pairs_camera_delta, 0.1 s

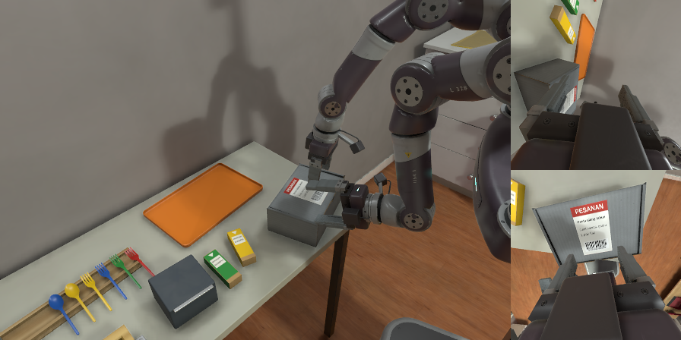R 175 10 1013, -2 77 64, 48 -55 68, 78. L 147 79 887, -84 -4 55, -28 -83 -48, 94. Base. Camera 796, -5 -79 -61

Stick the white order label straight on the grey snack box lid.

R: position x=-16 y=-36 z=-17 grip=+16 | L: position x=+0 y=+0 z=+0 grip=+1 | base forward=+0 left=+0 turn_left=+0.0
